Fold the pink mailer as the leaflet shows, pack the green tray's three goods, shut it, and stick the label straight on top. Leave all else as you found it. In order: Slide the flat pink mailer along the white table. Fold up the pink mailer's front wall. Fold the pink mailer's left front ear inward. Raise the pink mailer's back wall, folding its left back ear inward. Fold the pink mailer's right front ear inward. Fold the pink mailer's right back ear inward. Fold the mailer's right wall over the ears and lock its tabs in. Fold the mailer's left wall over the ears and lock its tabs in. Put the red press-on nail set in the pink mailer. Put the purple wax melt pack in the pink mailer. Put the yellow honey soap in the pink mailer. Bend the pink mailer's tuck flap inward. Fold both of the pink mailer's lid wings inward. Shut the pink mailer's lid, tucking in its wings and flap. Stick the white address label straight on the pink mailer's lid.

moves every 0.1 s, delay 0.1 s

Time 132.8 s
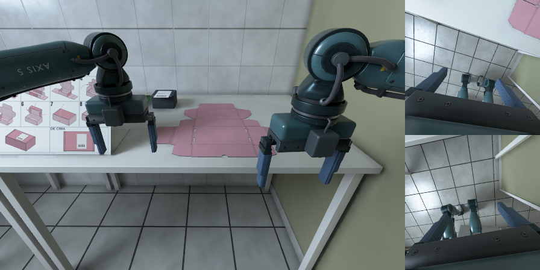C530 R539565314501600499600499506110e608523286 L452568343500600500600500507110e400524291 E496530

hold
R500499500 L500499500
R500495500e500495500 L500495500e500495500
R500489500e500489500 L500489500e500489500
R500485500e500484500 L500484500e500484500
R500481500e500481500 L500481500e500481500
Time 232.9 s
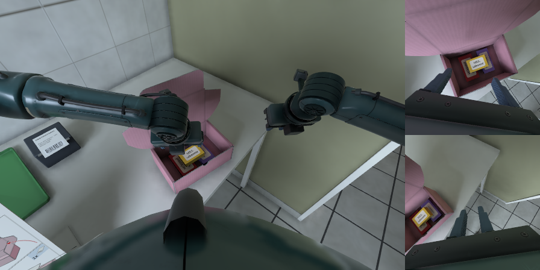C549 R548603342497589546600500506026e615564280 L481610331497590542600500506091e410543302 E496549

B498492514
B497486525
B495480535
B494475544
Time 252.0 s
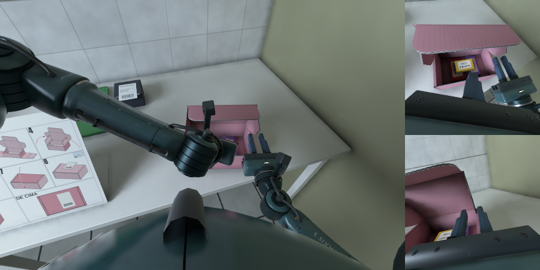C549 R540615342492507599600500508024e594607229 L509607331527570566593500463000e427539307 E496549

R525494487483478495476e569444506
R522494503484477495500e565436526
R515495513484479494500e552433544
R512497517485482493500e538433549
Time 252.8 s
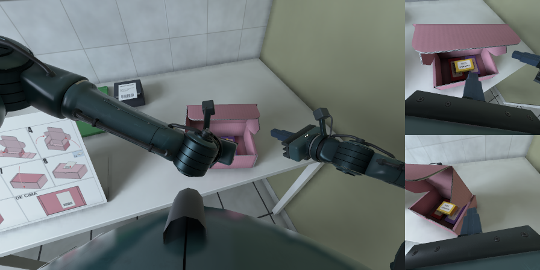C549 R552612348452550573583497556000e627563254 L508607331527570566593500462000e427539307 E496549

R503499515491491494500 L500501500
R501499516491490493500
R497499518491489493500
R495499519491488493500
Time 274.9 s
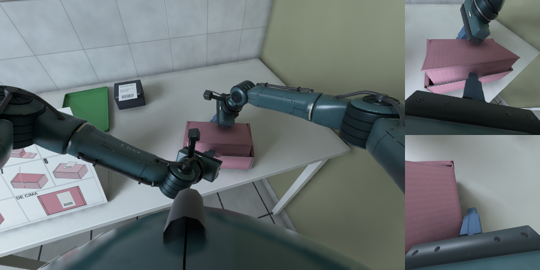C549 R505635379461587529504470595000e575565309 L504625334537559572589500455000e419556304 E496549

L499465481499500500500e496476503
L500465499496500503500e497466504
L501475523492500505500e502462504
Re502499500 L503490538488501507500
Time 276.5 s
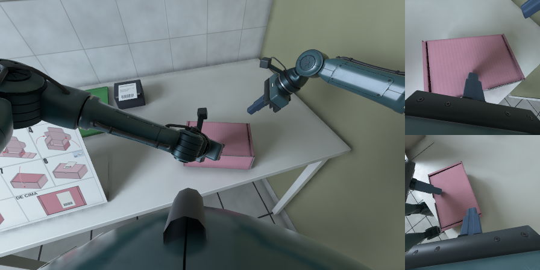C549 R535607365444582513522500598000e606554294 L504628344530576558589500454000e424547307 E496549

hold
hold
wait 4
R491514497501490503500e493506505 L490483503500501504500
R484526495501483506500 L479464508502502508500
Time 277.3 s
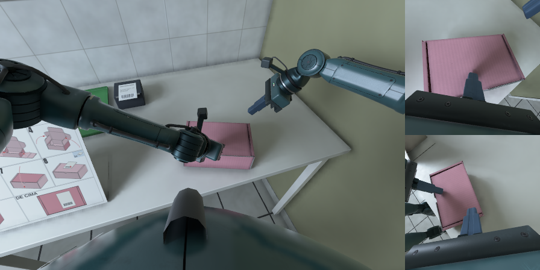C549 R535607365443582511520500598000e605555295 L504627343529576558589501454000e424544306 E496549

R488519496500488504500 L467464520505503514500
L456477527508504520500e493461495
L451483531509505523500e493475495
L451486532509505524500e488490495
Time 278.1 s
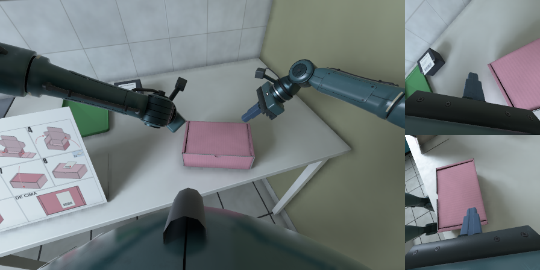C549 R531614363438579503505500600000e602558296 L465610367493568573564560451000e411532302 E496549

L449500531510505522500e480522493
L449501531509504522532e485520494
Re500503500 L450503532509504521500e487521493
L451505532508504519500e488521493
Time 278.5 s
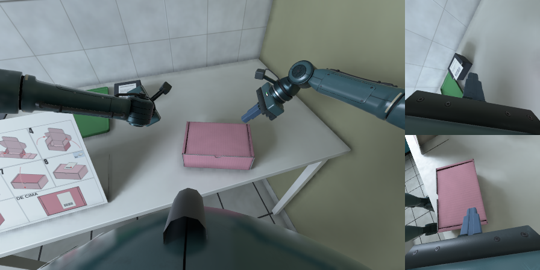C549 R531614363438579503505500600000e602559296 L443611381478552583535583457003e404542299 E496549

L451507531507503516500e490523493
L454510528506503513500
L472507517504502508500
L491502505
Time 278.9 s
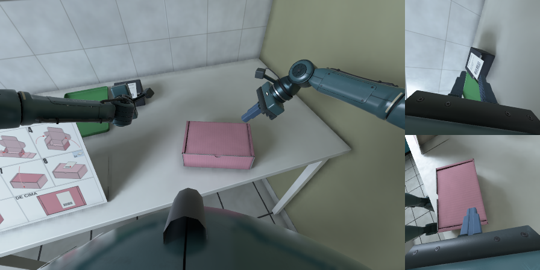C549 R531614363439579503505500600000e602559296 L422614393472538588512592464032e401549297 E496549

L501500500
hold
hold
hold
hold
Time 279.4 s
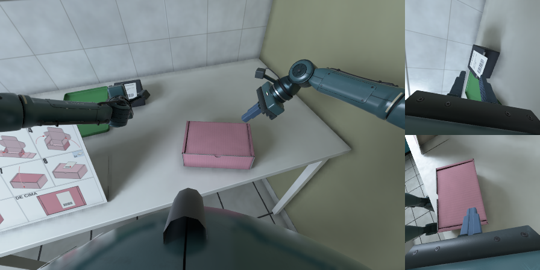C549 R531614363438579503505500600000e602559296 L421614394472537588512593465032e401549297 E496549

hold
L497517508504498502500
L493534518508496503500
L493536522508496503500
L492527523507497502500
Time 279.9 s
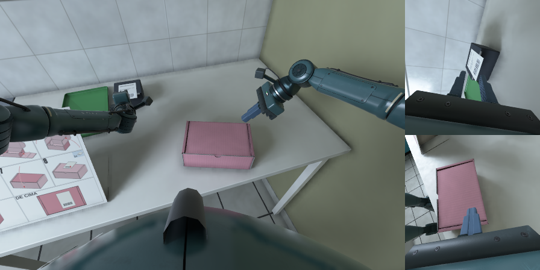C549 R531614363439579503505500600000e602559296 L419625400467528590509596473032e411562299 E496549

L492516524
L493507523
L496502514
hold
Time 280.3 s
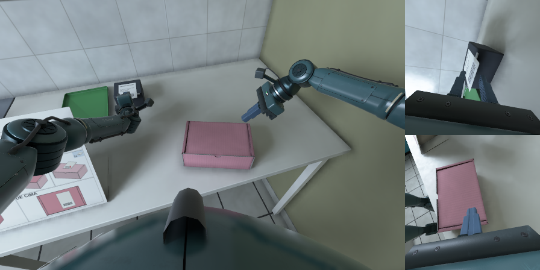C549 R531614363439579503505500600000e602559296 L416629409465525591509597477032e423572300 E496549

hold
L499499500500500501468
hold
hold
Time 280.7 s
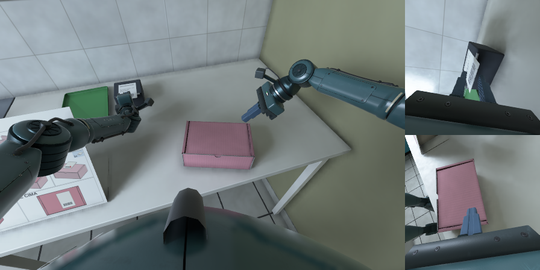C549 R531614363438579503505500600000e602559296 L416629409465525591508597477018e424572300 E496549

hold
hold
L501501500500500499500
hold
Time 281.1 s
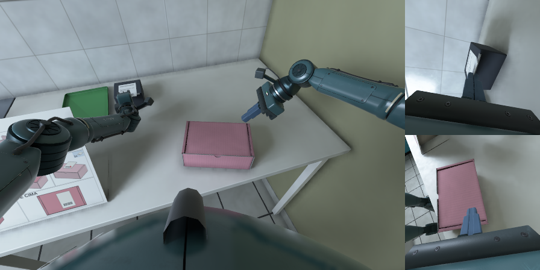C549 R530614363438579503505500600000e602559297 L416628410465523591507597478000e423571300 E496549

hold
hold
hold
L501492499
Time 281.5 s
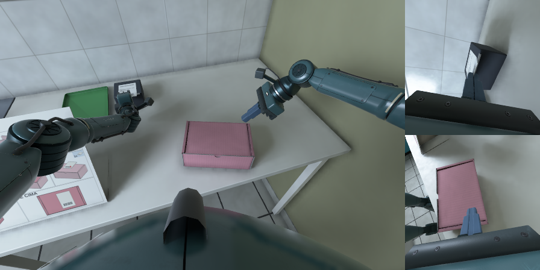C549 R531614363438579503505500600000e602559297 L416628409465523591507597478000e423571300 E496549

L503479497e478474504
L509464490500501499500e470463503
L516457481
L528469474501502500500
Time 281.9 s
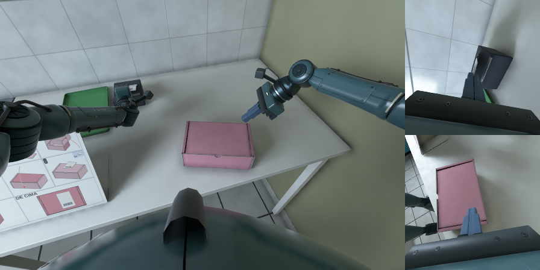C549 R531614363438579503505500600000e602559296 L420615405466524591508597477000e411558301 E496549

L541487469501504500500
L548496467502505500500e499494501
L549498466502505500500e505498503
L549501466502505500500e508502503
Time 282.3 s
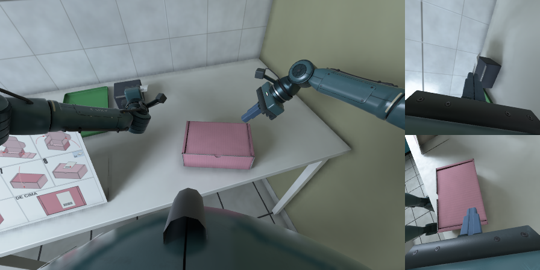C549 R530614363438579503505500600000e602559296 L439611390472523593506597478000e409554300 E496549

L549501466502505500500e512505504
L550502466502505500500e516507505
L550501466502505500500e520507506
L548501466502505501500
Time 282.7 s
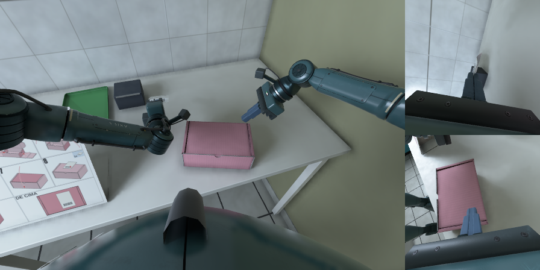C549 R531614363438579503505500600000e602559296 L461611375480520596505598481000e416556303 E496549

L548501466501505501500
L549501466501505500500
L549500467502505500500e531511504
L548501467502505500500e535510503
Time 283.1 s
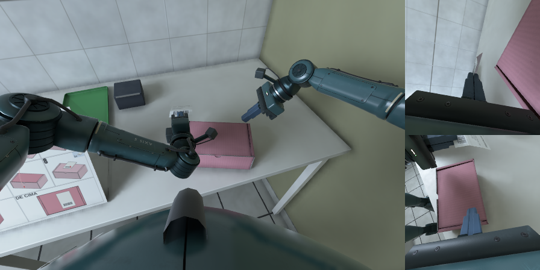C549 R531614363438579503505500600000e602559296 L483612360487518598502598483000e427561304 E496549

L548501466502505500500
L548501465501505500500
L547502467501505500500
L542512476502504500500e537514493
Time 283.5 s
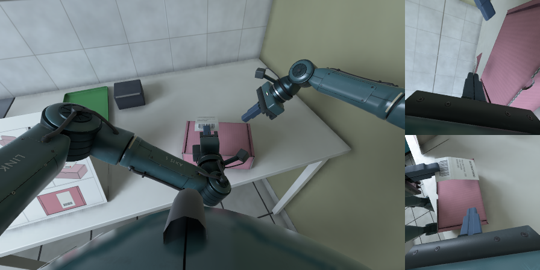C549 R531614363438579503505500600000e602559296 L504612345495516599501599484000e443567303 E496549

L534522486501503501500e531522488
L520517493
L506507498500501500500
L500501500
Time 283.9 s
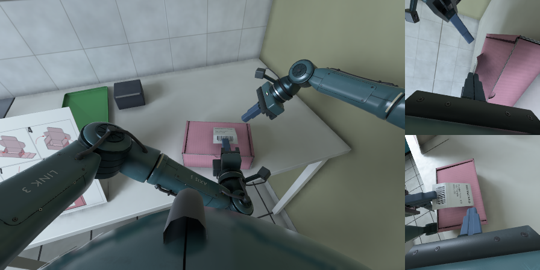C549 R531614363438579503505500600000e602559296 L514619341498514599500599486000e452574300 E496549

hold
hold
hold
L500507502e497508496
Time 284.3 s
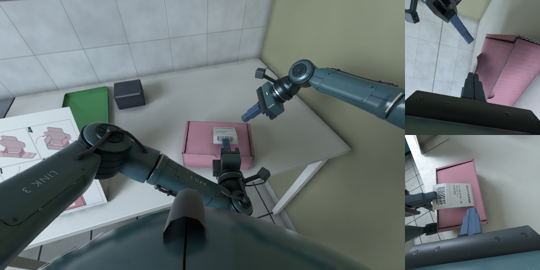C549 R531614363438579503505500600000e602559296 L514619341498514599500599486000e452574300 E496549

L499513503500501500500e495516493
L499515501
L499513500
L500507500
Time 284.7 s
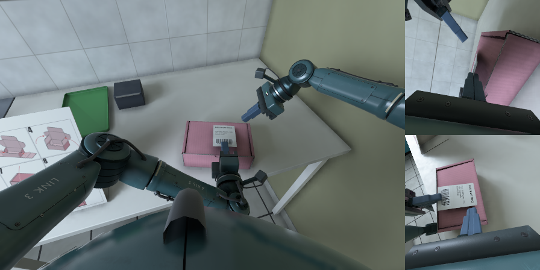C549 R531614363438579503505500600000e602559296 L514625342499514599500599486000e451579297 E496549

hold
hold
R474511502
R452521503
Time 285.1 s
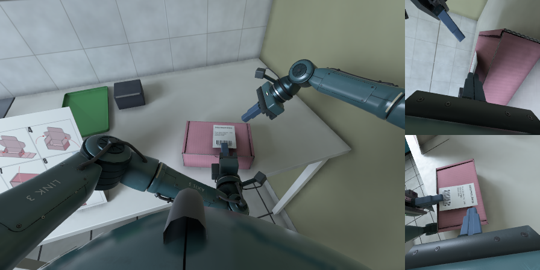C549 R526615364438579503505500600000e599560298 L513625342499514599500599486000e450579297 E496549

R458527502500500500500e474511513
R478526501 L500500500500500500513
R492516500 L501498499
L500496498
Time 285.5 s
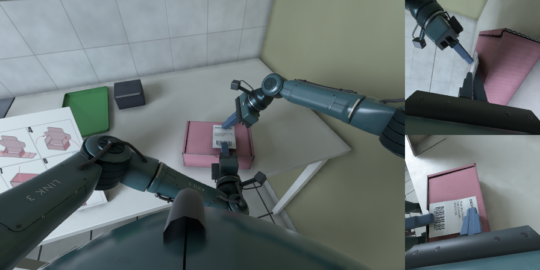C549 R514624364438578504505500600000e591564302 L513625342499514599500599486012e450579297 E496549

L500498491
L499499487e497508496
L499500483e495513493
R500504498 L496497482500499500540e493509495
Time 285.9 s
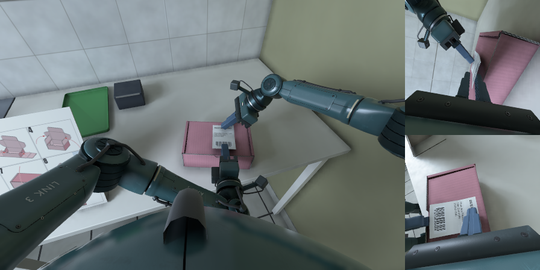C549 R514624364438578504506500600000e591564302 L513624336499514599500599486013e449582296 E496549

R499497495 L482488478498500500540e482499502
R499490489 L466479477496500500540e463496505
R498490482 L454477489493500500534e447492504
R499499477 L448478504490500500500e439482504
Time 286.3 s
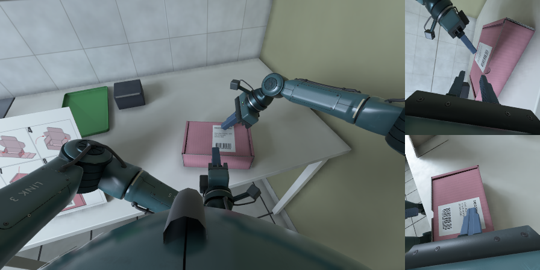C549 R514621359439579503505500600000e595562300 L500616328499521598500598479043e434580297 E496549

R499509483 L446478511490500500500e438472502
R500515491500500500500 L445479511490500500500e437468496
R500511496 L445479510489500500500e437466488
R500505497 L449481509490500500500e443465483
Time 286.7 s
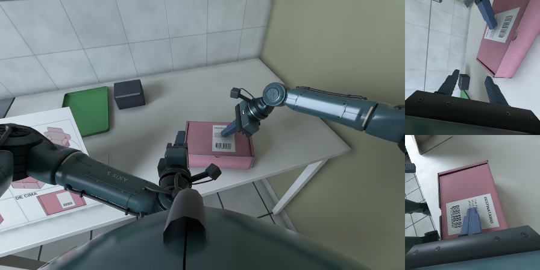C549 R514624355438578504506499600000e598563298 L476607332499538593500593462059e406567295 E496549

R500498493 L469488506494500500500
R499490488 L490496502
R499489482
R499498476
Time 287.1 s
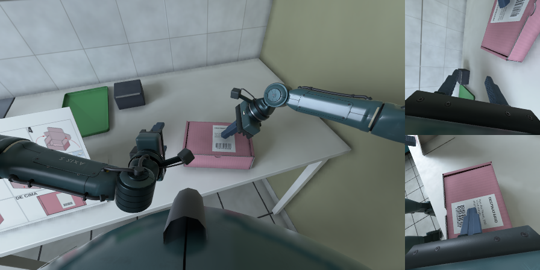C549 R513622350439579504506500600000e601562296 L468604333500543590500590457059e397561292 E496549

R498509481
R499516490
R500512496
R500506498500500500500
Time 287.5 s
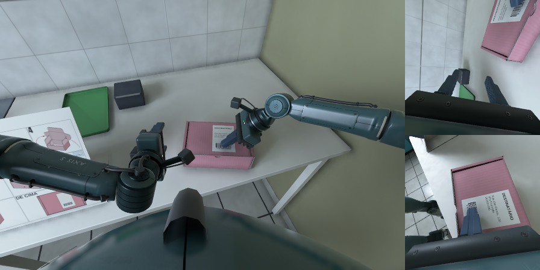C549 R513625345438578504506499600000e603563295 L468604333499542591500591458059e397561292 E496549

hold
hold
R513483497499502499540e512488494
R528462495499506499540e526476484
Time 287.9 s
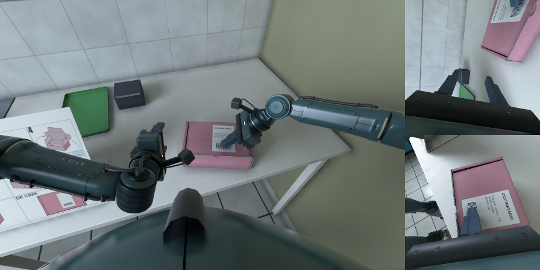C549 R515623343439579504507500600003e605561293 L468604333499543590500590457059e397561291 E496549

R542456494500511500540e535472472
R551466490500514500540
R555471489500516500539
R557472490500517500500
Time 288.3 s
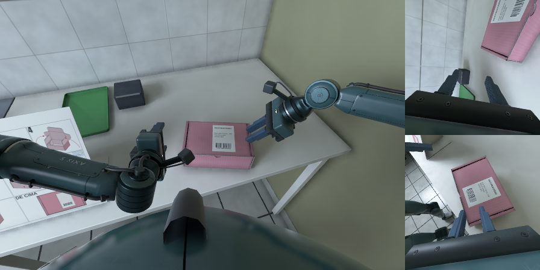C549 R536606340441579517527499596039e621550276 L468604333499542591500591458059e397561292 E496549

R557472489500517500500
R553474489500516500500
R532485494500510500500
R510496499
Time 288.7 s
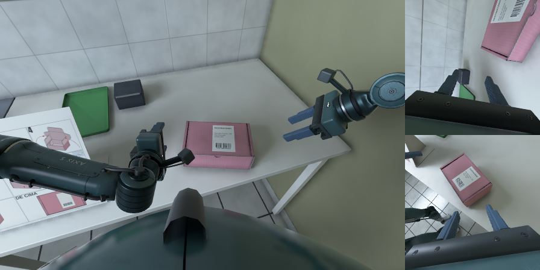C549 R557596336446579530548499588060e629544257 L468604333499542591500591458059e397561292 E496549

R500500501
hold
hold
hold
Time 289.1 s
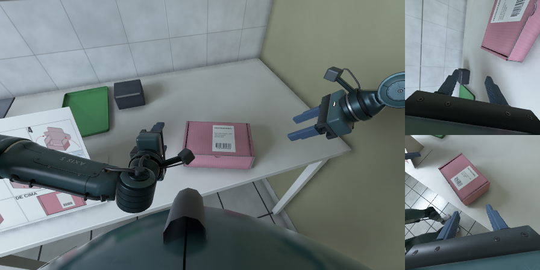C549 R557596336446579530548500588060e630544257 L468604333499542591500591458059e397561292 E496549

hold
hold
hold
hold
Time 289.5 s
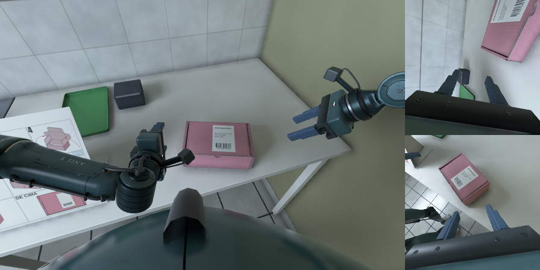C549 R557596336446579530548500588060e630544257 L468604333499542591500591458059e397561292 E496549

hold
hold
hold
hold
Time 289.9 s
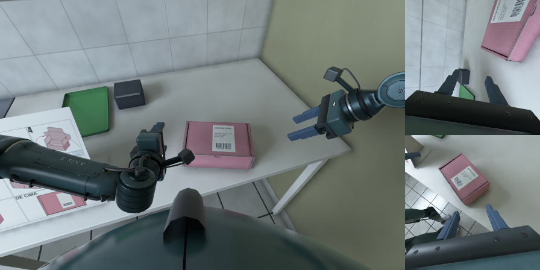C549 R557596336446579530548499588060e630544257 L468604333499542591500591458059e397561292 E496549

done
